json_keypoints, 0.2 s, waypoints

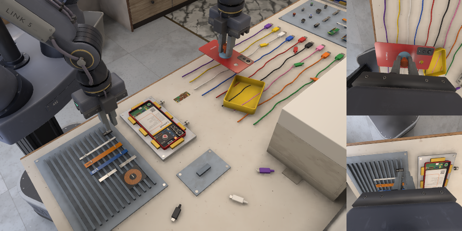R 394 -112 848, 0 1 -100, 46 89 1, 10. L 592 234 880, 0 0 -100, 89 -46 0, 18. Camera 738 -456 1372, -29 60 -75, 92 39 -5
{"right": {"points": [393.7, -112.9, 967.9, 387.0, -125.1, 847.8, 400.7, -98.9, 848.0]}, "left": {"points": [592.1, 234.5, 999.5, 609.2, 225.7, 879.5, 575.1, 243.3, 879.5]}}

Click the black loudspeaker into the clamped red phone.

{"right": {"points": [389.2, -124.3, 965.3, 382.2, -137.7, 845.4, 395.9, -111.2, 845.3]}, "left": {"points": [592.4, 234.7, 998.9, 601.2, 230.2, 878.9, 583.2, 239.7, 879.0]}}
